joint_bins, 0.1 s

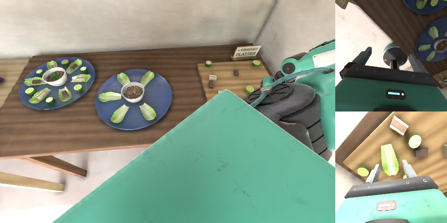R joints 43 125 -98 117 97 -36 -133, 134 -664 74, 0 0 -100, 88 48 0, 65. L joints 104 40 -89 94 101 -98 55, 609 202 351, 0 0 -100, 0 -100 0, 110. Torso joints 685. Head -40 58. Camera 106 -46 642, 40 -34 -85, -64 -77 0

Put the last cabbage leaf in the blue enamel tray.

128 127 127 127 128 129 128 150 128 128 128 128 128 128 128 255 128 128 128
